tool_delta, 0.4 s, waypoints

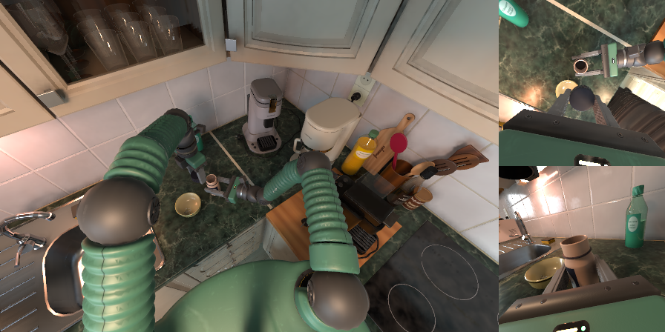R -178 802 469, -93 17 32, 32 -6 95, 52. L -192 630 406, 0 100 0, 75 0 -67, 50. Base. Camera 878, 0 81 58, 100 0 0

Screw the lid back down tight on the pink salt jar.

R483501498500499507490 L500500500500500500491 B500500500
